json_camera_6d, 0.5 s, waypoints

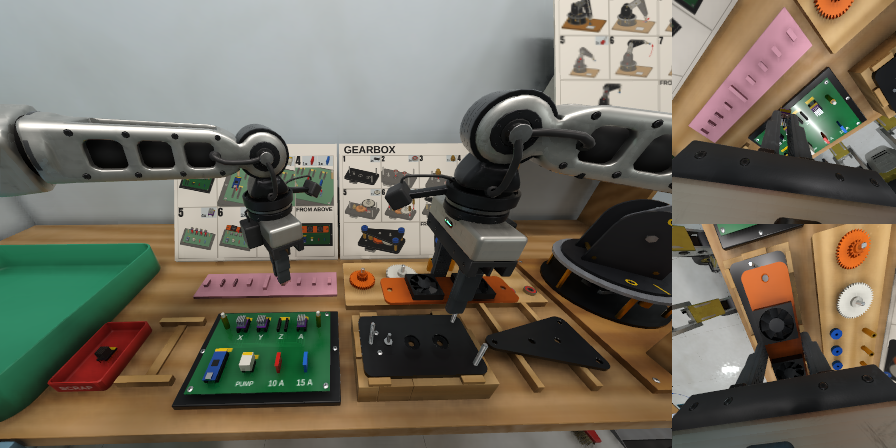R 155 90 314, 0 87 50, -2 -50 87, 45. L -97 85 397, 1 86 51, 57 41 -71, 11. Base. Camera 376, 0 -87 -50
{"right": {"position": [0.155, 0.090, 0.314], "rotation": [-1.000, 0.006, -0.020, -0.020, -0.497, 0.868], "gripper": 0.045}, "left": {"position": [-0.097, 0.085, 0.397], "rotation": [0.824, -0.291, 0.487, 0.567, 0.413, -0.712], "gripper": 0.011}, "base": [0.000, 0.000, 0.000]}

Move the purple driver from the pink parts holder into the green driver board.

{"right": {"position": [0.155, 0.090, 0.313], "rotation": [-1.000, 0.006, -0.020, -0.020, -0.498, 0.867], "gripper": 0.035}, "left": {"position": [-0.093, 0.118, 0.366], "rotation": [0.151, -0.498, 0.854, 0.988, 0.075, -0.131], "gripper": 0.000}, "base": [0.000, 0.000, 0.000]}
